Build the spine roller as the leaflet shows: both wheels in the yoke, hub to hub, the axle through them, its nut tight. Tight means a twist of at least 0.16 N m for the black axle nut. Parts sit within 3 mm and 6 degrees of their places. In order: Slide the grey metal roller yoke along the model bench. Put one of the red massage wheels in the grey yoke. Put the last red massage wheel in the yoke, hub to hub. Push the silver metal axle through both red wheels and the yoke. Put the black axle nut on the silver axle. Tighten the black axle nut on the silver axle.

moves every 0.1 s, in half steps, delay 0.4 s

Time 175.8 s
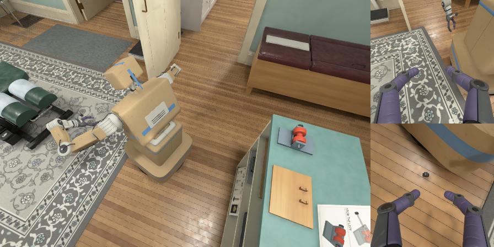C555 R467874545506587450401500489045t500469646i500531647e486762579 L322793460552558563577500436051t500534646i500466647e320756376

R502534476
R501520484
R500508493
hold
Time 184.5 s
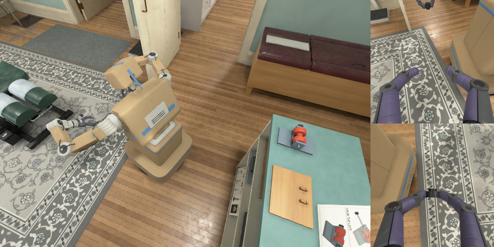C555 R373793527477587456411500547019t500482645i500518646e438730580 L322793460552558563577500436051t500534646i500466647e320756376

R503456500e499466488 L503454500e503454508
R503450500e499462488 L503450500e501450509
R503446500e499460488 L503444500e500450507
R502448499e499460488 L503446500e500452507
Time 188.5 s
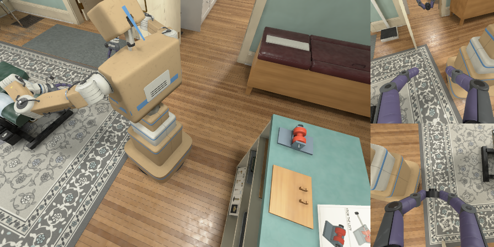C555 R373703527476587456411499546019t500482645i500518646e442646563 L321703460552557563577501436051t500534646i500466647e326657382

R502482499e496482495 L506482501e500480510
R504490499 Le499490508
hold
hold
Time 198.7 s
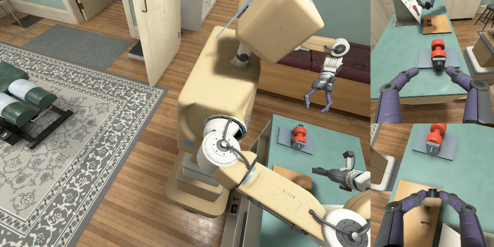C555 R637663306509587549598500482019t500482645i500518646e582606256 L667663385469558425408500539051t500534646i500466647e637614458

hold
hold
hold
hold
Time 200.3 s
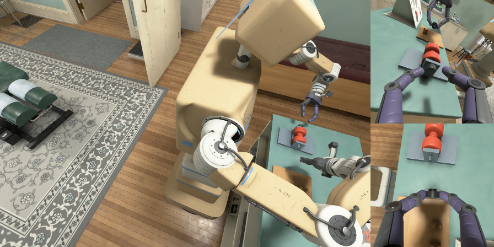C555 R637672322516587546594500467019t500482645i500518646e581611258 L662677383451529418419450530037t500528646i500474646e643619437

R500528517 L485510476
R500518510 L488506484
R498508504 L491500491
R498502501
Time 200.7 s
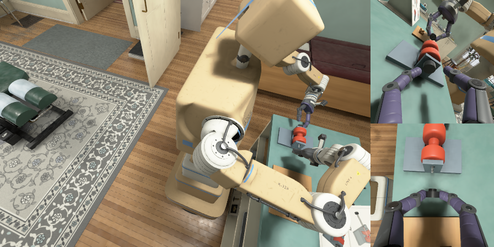C555 R638680333519588544592500461019t500482645i500518646e585616266 L657683379447517417432433530041t500529646i500472647e640630430

hold
hold
hold
hold
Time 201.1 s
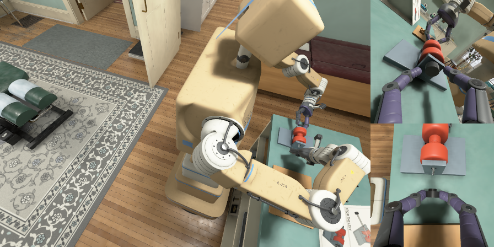C555 R638684335519588544592500461019t500482645i500518646e585619268 L656685376447517417432433530041t500529646i500472647e639632429

R496496498
R493496497 L493494497
hold
R494496499 L494494499
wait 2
R501498504 L496494501t500492500i500508500
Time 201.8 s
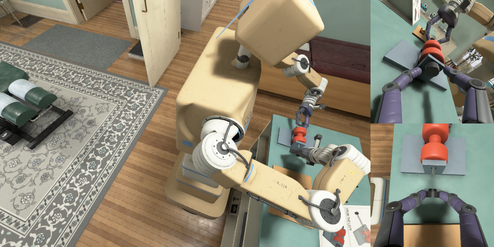C555 R638684335519588544592500461019t500482645i500518646e585619268 L656685376447517417432433530041t500529646i500472647e639632429

R504498512502500499500t500523489 L496494501500498500500t500488500i500512500
R507498520 L496494501t500488500i500512500
R506498523502502499500 Lt500497499i500505499
R506496518 Lt500491496i500516493
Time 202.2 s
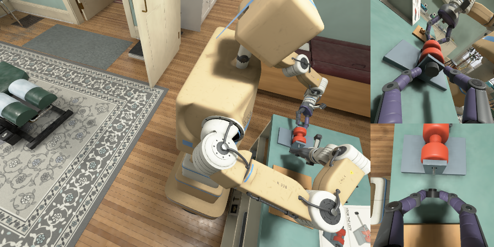C555 R638684335519588544592500461019t500482645i500518646e585619268 L656685376447517417432433530041t500529646i500472647e639632429

R502496513 Lt500482491i500529485
Lt500476489i500535481
Li500534482
Lt500476489i500535482
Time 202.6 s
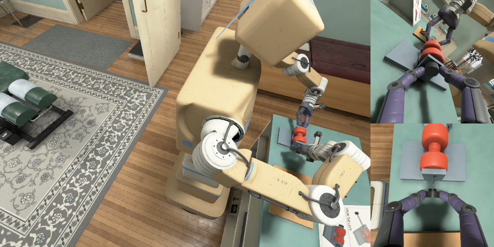C555 R640684339520587545592500460019t500482645i500518646e586620271 L656685376448517416432433529024t500520646i500479647e639632429

R497498500
hold
hold
R498498501
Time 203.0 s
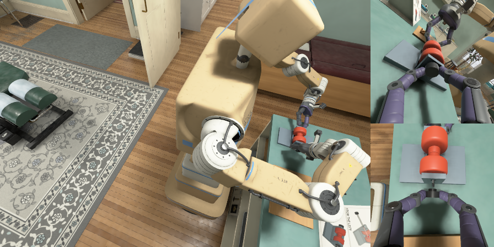C555 R640684340520587545592500460019t500482645i500518646e587619273 L656685376448517416432433529021t500518645i500481646e639632429

R501498504500498500500
R501498509
R501496509
R501496509
R501498509
R501498509
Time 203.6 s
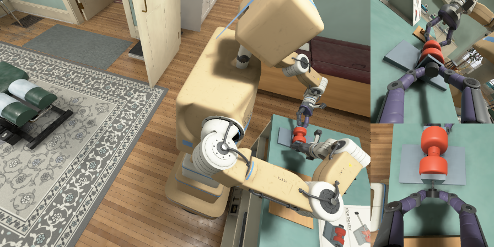C555 R641684341519587545592500461019t500482645i500518646e587619274 L656685376448517416432433529021t500518645i500481646e639632429

R501498509
hold
R496496498
R496496498500500500500
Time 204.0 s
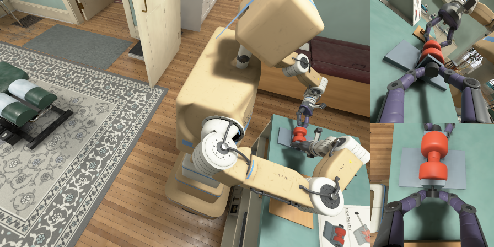C555 R642684343519587545592500461019t500482645i500518646e588619276 L656685376448517416432433529021t500518645i500481646e639632429

hold
hold
hold
hold
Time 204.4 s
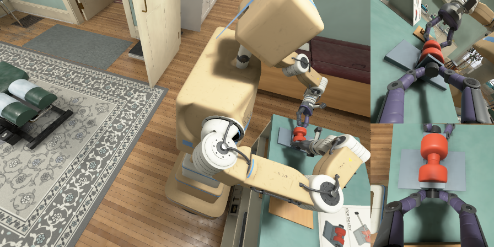C555 R642684344519587545592500461019t500482645i500518646e588619277 L656685376448517416432433529021t500518645i500481646e639632429

Rt500519492i500469484
Rt500508497i500486495
Rt500499500i500501500
Rt500498500i500503500
Rt500496500i500504500
Rt500491500i500510500
Rt500490500
Rt500494500
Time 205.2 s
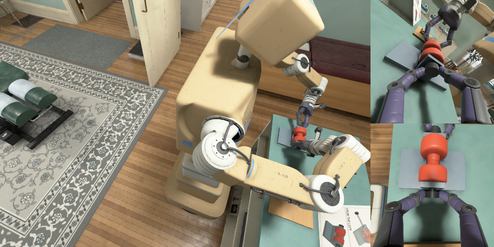C555 R642684344519587545592500461021t500481646i500518646e589619277 L656685376448517416432433529021t500518645i500481646e639632429

Ri500502500
hold
hold
R493498497502498496500
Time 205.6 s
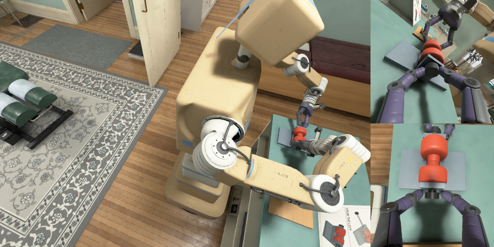C555 R642684344519587545592500461037t500472646i500527646e589619278 L656685376448517416432433529021t500518645i500481646e639632429

R492498496504496492500
R493498493510490483500
R491498491516482471500
R490498490521478460500
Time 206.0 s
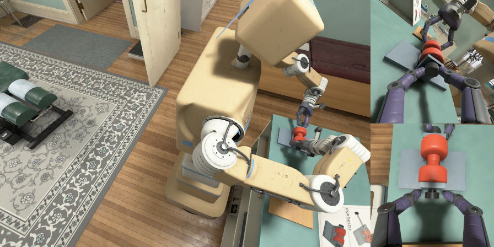C555 R642684344519587545592500461042t500470646i500529646e589619277 L656685376448517416432433529021t500518645i500481646e639632429

R490498490524476451500
R490498490526476447500
R490500490523478444500
R490502490522482442500
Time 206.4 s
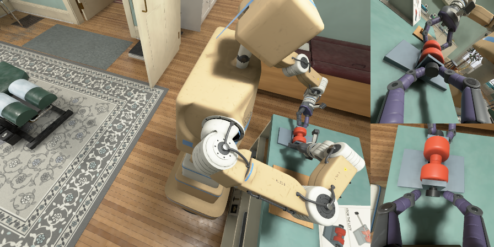C555 R642684343526581552594491467042t500470646i500529646e584624269 L656685376448517416432433529021t500518645i500481646e639632429

R493502493521484440500
R495502496520488439500
R497504500518490440500 L496496501
R500506503514494451500
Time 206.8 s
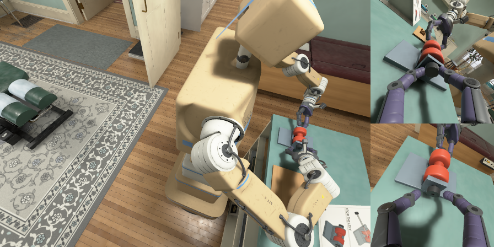C555 R641684342541558570590461480042t500470646i500529646e570636256 L656685376448517416432433529021t500518645i500481646e639632429

R503506508510498463500
R504504509506500478500
R502502506503500490500
hold
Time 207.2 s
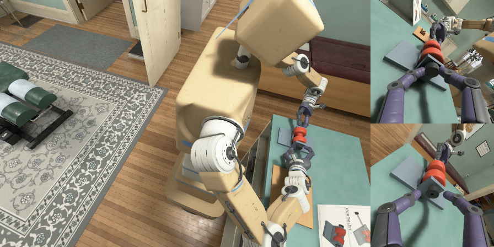C555 R640684341553524581565427480042t500470646i500529646e557649256 L656685376448517416432433529021t500518645i500481646e639632429

R498496501502500499500
hold
hold
R497498500t500503500i500497500
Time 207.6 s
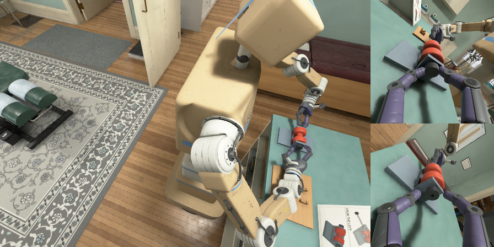C555 R641685343555514582554419477042t500470646i500529646e556652259 L656685376448517416432433529021t500518645i500481646e639632429

Rt500511500i500489500 Lt500478490i500533484
Ri500489500
Rt500511500i500489500
Rt500504499i500494498 L494494499t500479491i500532485
Rt500510496i500483493
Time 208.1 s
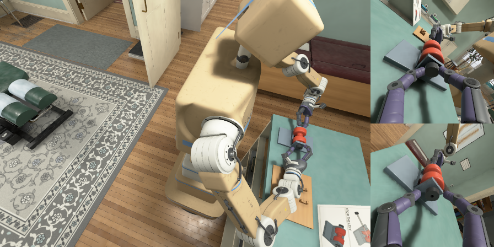C555 R641685343555513582554419477041t500471646i500528646e556652259 L656685376448517416432433529021t500518645i500481646e639632429

Rt500518491i500472486
Rt500521490i500469484
Rt500521491i500469485
hold
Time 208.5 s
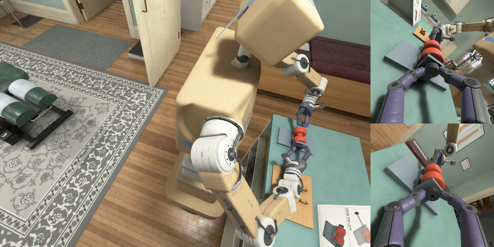C555 R641685343555513582554419477023t500480646i500520647e556652259 L656685376448517416432433529021t500518645i500481646e639632429

hold
hold
R497496500501500502500 L496494501499500498500
R499496498515500534500e513488498 L494494499485500466500
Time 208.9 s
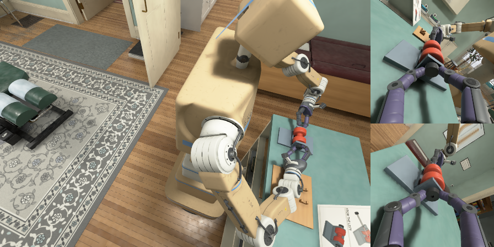C555 R641685343555513582554419477020t500482645i500518645e556652259 L656685376448517416432433529021t500518645i500481646e639632429

R499496498532500575500 L494496499468498425500
R499496498543500597500 L490496500457500403500
R500496497546500605500 L490496500456502394500
R500496497546498605500 L493494500456500394500
R502498496545498603500 L494494502456500394500
R500498497545500603500 L494496502454500395500
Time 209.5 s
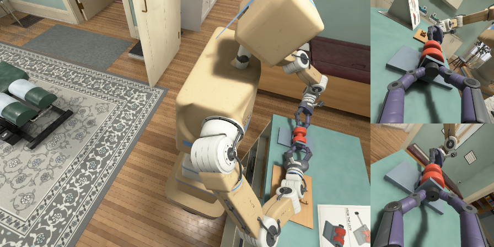C555 R642685343551518584573439469020t500482645i500518645e558650259 L656685376454520414417456534021t500518645i500481646e639630436

R500500497544500602500 L494496499453498398500
R500498497530500572500e548472539 L494496499469498429500
R498496497511500529500 L494496499487498472500
R496496498
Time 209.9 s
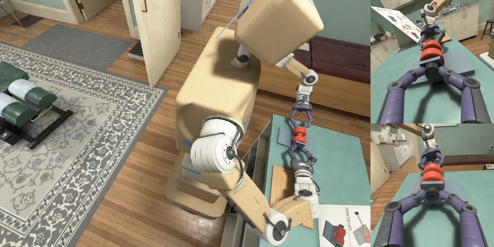C555 R642685343534522591591518462019t500482645i500518645e566648264 L656685376470521407415538536021t500518645i500481646e630637455

hold
hold
hold
Ri500471486 Lt500480491i500529486
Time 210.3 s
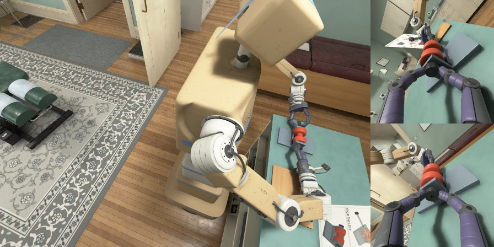C555 R642685343524516596568567471020t500481645i500518646e574644270 L656685376479513403446581523021t500519645i500481646e623641462

R494496499501500502500t500510496i500485495 L496496498499500498500t500490497i500515495
Rt500499500i500500501 L496496498498500497500t500501500i500500501
R496498498500500500500t500497500i500502500 L496496498499500498500t500502500i500498500
R497498500496500491500t500496500i500504500 L496496498504502509500t500504500i500496500
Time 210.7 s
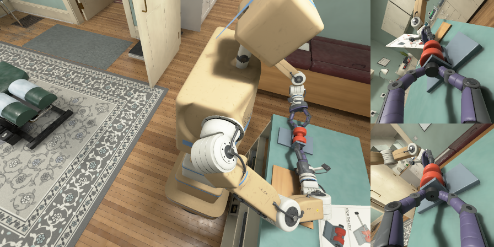C555 R642685343524516596568567471020t500481645i500518646e574643271 L656685376479513403445581523021t500519645i500481646e623641462

R494496502480500455500t500495500i500506499 L497494500520502545500t500505500i500494499
R494496502463500418500t500495500i500506500 L499494498537500582500t500506500
R493496500456500398500 L498494497545500600500t500503500i500497500e550468449
R493496500455500397500 L498496497545502603500
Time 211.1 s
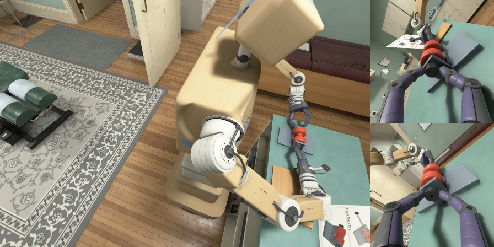C555 R642685342524516596568567471025t500478646i500520646e574643271 L655685376479513403446581522025t500521646i500479647e623641462

R493496500456502398500 L498496497545502603500
R493498500458502397500e465514479 L502494496547500602500
R493498500458500397500 L503494498545500600500
R493498500460500403500 L502496499542502593500
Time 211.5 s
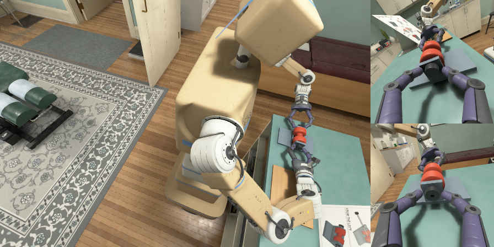C555 R642685343536523590592508461035t500473646i500525646e566647264 L655684376468521408412529537036t500527646i500474646e629637456

R494498499473500438500 L497496500526504560500
R497498500491500477500
L493496500502500503500
hold
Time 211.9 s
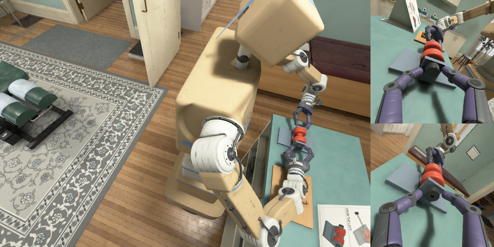C555 R641685343554515583562426474036t500473646i500526646e557651258 L657685376451518415425441531036t500526646i500474646e639631430

L494496499
hold
hold
hold
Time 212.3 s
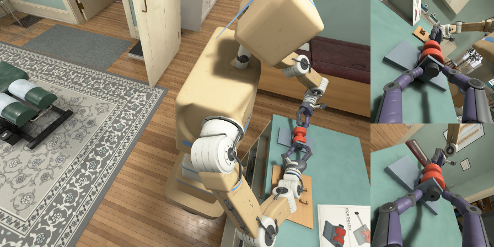C555 R641685343555513583554419477036t500473646i500526646e557652259 L656684376448517416432433529036t500526646i500474646e639632428

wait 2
R497496500t500511500i500489500 Lt500489500i500511500
hold
Rt500508500i500493500 Lt500499500i500503500
Rt500503498i500492497 Lt500493497i500513495
Rt500512495i500480491 Lt500484493i500525489
R498496501502500506500t500520490i500469484 L494496499495500494500t500478490i500531484
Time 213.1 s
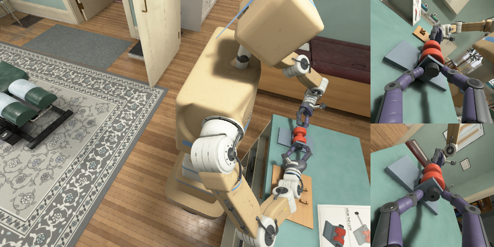C555 R641685343555513583554419477027t500478646i500522646e557652259 L656684376448517416432433529027t500521646i500478647e639632428

R499496498518500542500 L496494501480500458500i500530485
R499496498535500579500t500521491i500469485 L494494502464498420500t500478491i500531485
R500496497543500597500 L491496501459498402500
R500496497541500598500 L490496503457500400500e469524594
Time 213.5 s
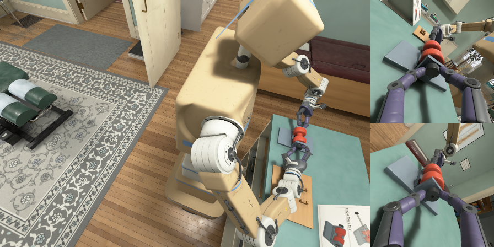C555 R641685343555513583555420476022t500481645i500519646e557652259 L656685375448517416431433529022t500520645i500481646e639632428

R500496497540500597500 L490496503459502402500t500479491e451538600
R500498497544500602500 L492496503458500397500e443540593
R500498497544500602500 L494496502455498397500
R500498497544500602500 L496498501455498397500
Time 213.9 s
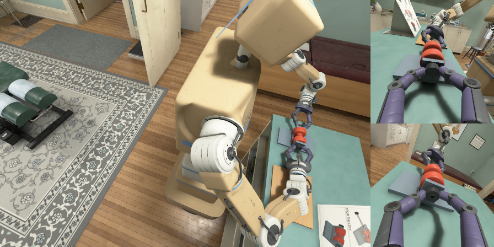C555 R642685343545521587587468462020t500482645i500518645e560650260 L656685375460521411408489538021t500519645i500481646e638631439

R500498497531500571500 L496498501467498427500
L496496501485498469500
R496496498501500504500
hold
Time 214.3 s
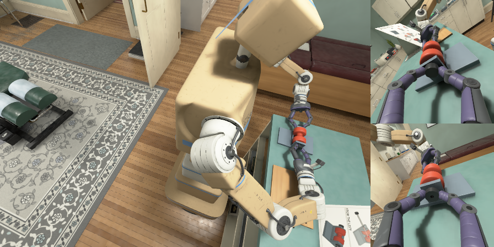C555 R642685343529520594581547465020t500481645i500518645e568647266 L655685376475517405429564530021t500518645i500481646e627639458

hold
R497496500500500500500
Rt500519492i500473488 Lt500481492i500529486
Rt500509497i500487496 Lt500491497i500514495
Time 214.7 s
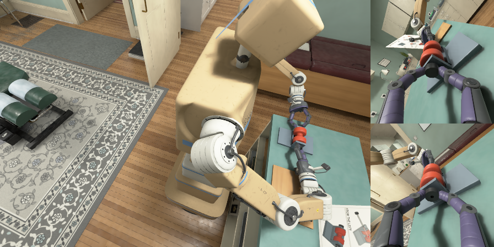C555 R642685343525517595568567471020t500481645i500518645e574644271 L655685376479513403446581522021t500518645i500481646e623641462

R494496499501500502500t500499500i500501500 L497496500500500497500t500501500i500499500
Rt500497500i500502500 Lt500503500i500497500
R494498499499500498500t500496500i500504500 L496496498501500502500t500504500i500496500
R496496501485500466500t500496500 L496496498513500532500t500505500i500495500
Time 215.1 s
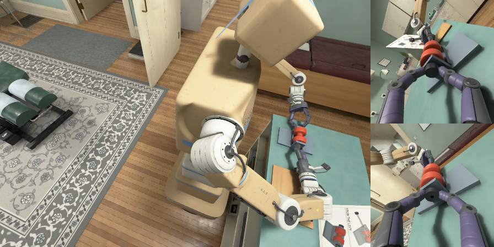C555 R642685343525517595568567471020t500481645i500518646e574644272 L655685376479512403446581522021t500519645i500481646e623641462

R494496499469500426500e461518456 L499494498531500574500t500505500
R492496499457500403500i500502500 L499494498542502596500t500503500
R493496500455500397500t500499500i500502500 L498494497545502603500
R494496502455500397500t500499500i500503500 L498494494545502603500i500499500e564452404
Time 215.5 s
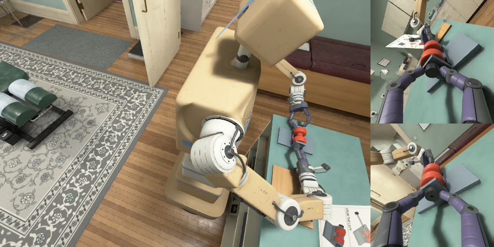C555 R642685343525517595570565470027t500477645i500522646e574644271 L655685376479513403444579523028t500523645i500478646e623641462

R493498500456500398500 L501496494545502603500
R493498500458500397500t500499500 L503496498547502602500
R493498500458502397500e476516495 L504494499547502599500
R493498500469502426500 L497494500533502573500
